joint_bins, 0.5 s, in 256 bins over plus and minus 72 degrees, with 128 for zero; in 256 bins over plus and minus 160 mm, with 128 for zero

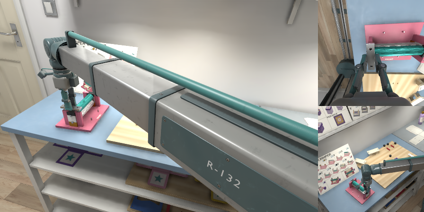R joints 33 90 191 191 0 -90 -37, 758 -457 117, 0 0 -100, 6 -100 0, 19. Torso joints 635. Base. Camera 279 109 529, 17 -84 -52, -97 -23 5

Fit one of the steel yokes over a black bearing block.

128 127 128 128 128 129 128 0 128 128 128 128
